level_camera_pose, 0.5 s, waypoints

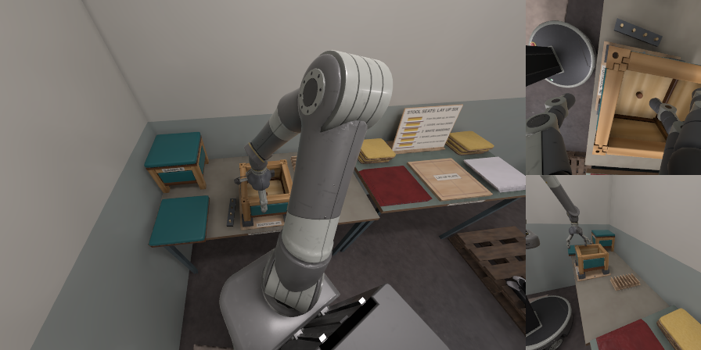R -16 705 494, 0 100 4, -25 -4 97, 130, tips 0 -79 176, 30 124 157, 0 74 178, -30 124 157. Base. Head -32 49. Camera 970, 0 75 66, 100 0 0
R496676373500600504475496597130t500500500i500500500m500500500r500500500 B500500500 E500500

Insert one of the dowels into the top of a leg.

R463679371497600504442495581096t500514500m500478500 E501500
